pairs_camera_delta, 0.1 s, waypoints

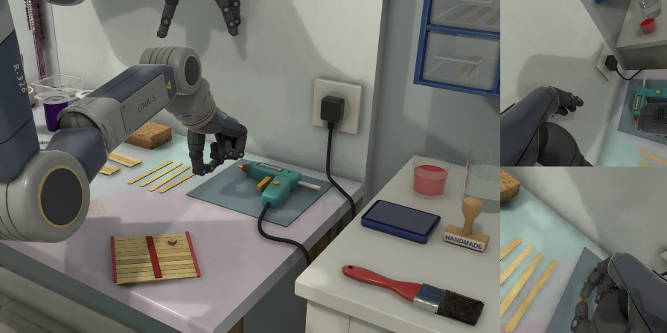R -63 11 1028, -1 90 43, 53 -36 77, 0, tips 18 34 106, 19 55 108, 6 44 66, -10 41 60, -21 40 54. L -85 -226 1012, -1 90 43, -97 9 -21, 96, tips 15 12 123, 21 -106 124, 4 -106 125, -13 -107 122, -28 -104 102. Camera 1199, 1 -90 -43

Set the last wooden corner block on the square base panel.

R: position x=-11 y=+4 z=-23 thumb thumb_x=+0 thumb_y=+1 thumb_z=-1 index index_x=+0 index_y=-3 index_z=-2 middle middle_x=+0 middle_y=+0 middle_z=+0 ring ring_x=+0 ring_y=+0 ring_z=+0 little little_x=+1 little_y=+0 little_z=+0 | L: position x=+0 y=+0 z=-1 rotation rx=+0.1 ry=+0.0 rz=+0.0
